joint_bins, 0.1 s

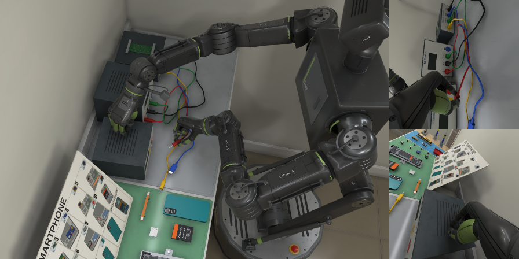R joints 68 11 -62 50 74 -55 -25, 650 -25 120, 4 4 -100, 61 79 5, 0, tips 15 37 124, 16 56 126, 7 44 74, -10 40 66, -21 39 60. L joints 64 18 -101 104 9 -70 38, 472 -23 55, 50 32 -80, -56 83 -2, 0, tips 15 -37 124, 16 -58 126, 7 -45 63, -10 -42 56, -22 -42 51. Torso joints 460. Base. Camera 562 750 1345, -10 -53 -84, -100 5 8

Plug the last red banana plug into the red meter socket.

128 128 128 128 128 128 128 9 128 128 128 128 128 128 128 128 128 128 128 128 128 128 128 132 133 126 128 132 145 119 0 128 128 128 128 128 128 128 128 128 128 128 128 128 128 128 128 128 128 128
